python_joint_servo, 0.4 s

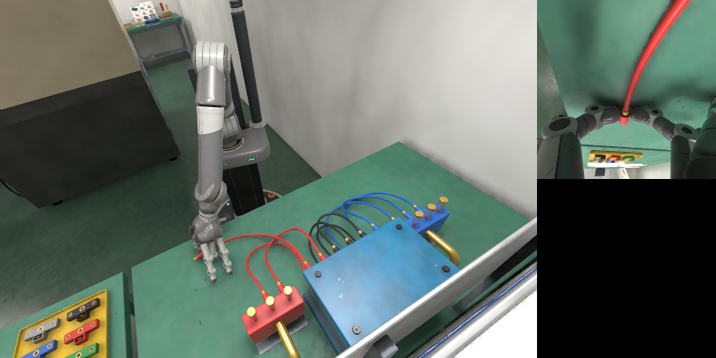R joints -17 28 -27 127 -42 14 -4, 545 -152 6, 26 -36 -89, 84 54 3, 14, tips 0 -21 157, 30 128 153, 0 16 160, -30 125 157. Torso joints 682. Base. Camera 1047 119 811, -72 3 -70, 16 98 -12
arm.servo_j([-0.301, 0.480, -0.475, 2.224, -0.730, 0.248, -0.077])
arm.gripper.move(0.014)
arm.move_thumb(0.000, -0.021, 0.157)
arm.move_index(0.030, 0.128, 0.153)
arm.move_middle(0.000, 0.016, 0.160)
arm.move_ring(-0.030, 0.125, 0.157)
torso.move(0.682)
base.move(0.000, 0.000, 0.000)

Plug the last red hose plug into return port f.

arm.servo_j([-0.323, 0.505, -0.482, 2.210, -0.741, 0.269, -0.075])
arm.gripper.move(0.000)
arm.move_thumb(0.000, -0.005, 0.148)
arm.move_index(0.030, 0.121, 0.160)
arm.move_middle(0.000, -0.011, 0.142)
arm.move_ring(-0.030, 0.117, 0.164)
